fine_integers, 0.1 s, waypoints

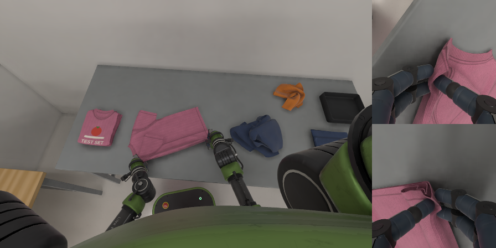R 405 -193 33, 43 8 -90, -90 8 -42, 0, tips 0 -8 142, 12 9 145, -12 9 145. L 343 173 31, 43 8 -90, 84 34 43, 0, tips 0 8 143, 12 -9 145, -12 -9 145. Base. Camera 92 -11 902, 44 -8 -90, -18 -98 0
40466,-19331,3251,-18736,20016,-3366,0,0,-767,14209,1151,929,14461,-1152,888,14457,34275,17291,3104,15746,22972,4507,0,0,800,14278,1151,-871,14494,-1152,-910,14528,0,0,0

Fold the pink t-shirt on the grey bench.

40323,-19402,3243,-18631,20047,-3477,1831,0,-1902,14541,1152,1770,14639,-1152,1793,14679,34102,17337,3078,15744,22972,4512,1833,0,1871,14536,1151,-1757,14651,-1152,-1739,14682,56,-51,9
